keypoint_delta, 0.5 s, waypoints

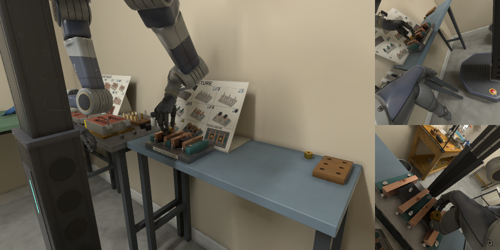R -91 299 929, 0 100 0, -44 0 -90, 30, tips 15 24 124, 24 70 125, 6 70 125, -10 40 66, -21 39 60. L -479 366 887, 0 100 0, -100 0 -1, 96, tips 15 12 123, 21 -106 124, 4 -106 125, -13 -107 122, -28 -104 102. Base. Camera 1203, -1 30 96, 100 4 0

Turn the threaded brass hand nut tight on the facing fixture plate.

R499500501498501491503501506t500507499i500496500m500496500r500500500l499500499 L500500500 B500500500
